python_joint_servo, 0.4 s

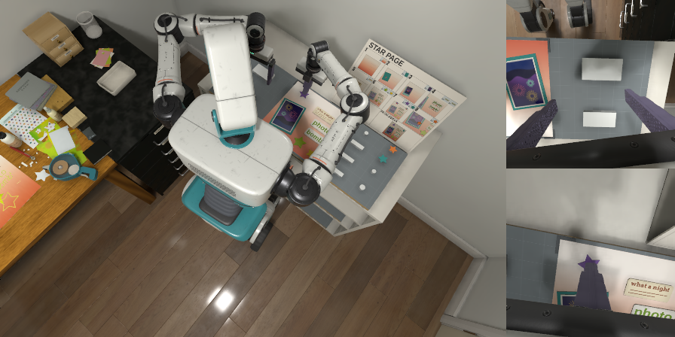R joints 96 5 -111 60 -73 76 56, 558 -36 49, 0 0 -100, -9 -100 0, 0. L joints 96 41 -86 104 96 -96 67, 444 168 151, 0 0 -100, -4 100 0, 128. Torso joints 324. Base. Camera -201 -217 1152, 27 16 -95, 53 -85 1
right.servo_j([1.684, 0.093, -1.945, 1.040, -1.278, 1.319, 0.974])
right.gripper.move(0.000)
left.servo_j([1.670, 0.707, -1.502, 1.822, 1.678, -1.683, 1.167])
left.gripper.move(0.128)
torso.move(0.324)
base.move(0.000, 0.000, 0.000)

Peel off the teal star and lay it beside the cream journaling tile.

right.servo_j([1.801, 0.329, -1.989, 1.312, -1.262, 1.307, 1.062])
right.gripper.move(0.035)
left.servo_j([1.672, 0.707, -1.501, 1.822, 1.679, -1.685, 1.168])
